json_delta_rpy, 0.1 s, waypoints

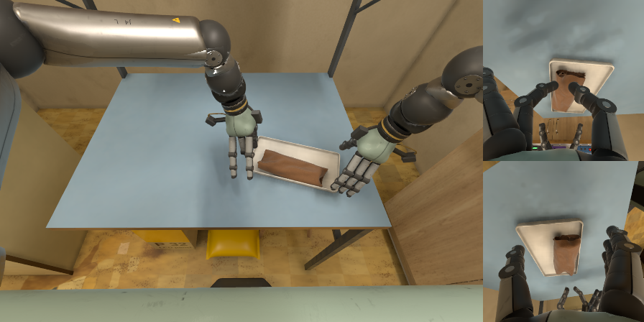R 452 -285 80, 5 28 -96, -96 29 4, 126, tips 0 -75 145, 23 74 147, 0 73 147, -23 74 146. L 514 -39 82, -9 -30 -95, 96 -29 0, 15, tips 0 17 145, 23 -102 130, 0 -16 147, -23 -103 129. Base. Camera 125 -4 576, 57 0 -82, -1 -100 0

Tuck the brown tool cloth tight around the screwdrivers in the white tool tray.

{"right": {"position": {"x": 49.3, "y": 19.6, "z": 2.0}, "rotation": {"roll": -4.5, "pitch": -1.0, "yaw": -0.4}, "thumb": {"thumb_x": 0.0, "thumb_y": -0.1, "thumb_z": -0.3}, "index": {"index_x": 0.0, "index_y": -0.4, "index_z": 0.1}, "middle": {"middle_x": 0.0, "middle_y": -0.3, "middle_z": 0.0}, "ring": {"ring_x": 0.0, "ring_y": -0.4, "ring_z": 0.2}}, "left": {"position": {"x": 0.7, "y": 1.0, "z": -0.5}, "rotation": {"roll": -0.1, "pitch": 0.0, "yaw": 0.0}, "thumb": {"thumb_x": 0.0, "thumb_y": 0.4, "thumb_z": 0.1}, "index": {"index_x": 0.0, "index_y": -0.3, "index_z": -0.3}, "middle": {"middle_x": 0.0, "middle_y": -0.3, "middle_z": 0.6}, "ring": {"ring_x": 0.0, "ring_y": 0.1, "ring_z": 0.1}}, "base": {"forward": 0.0, "left": -0.9, "turn_left": 0.0}}
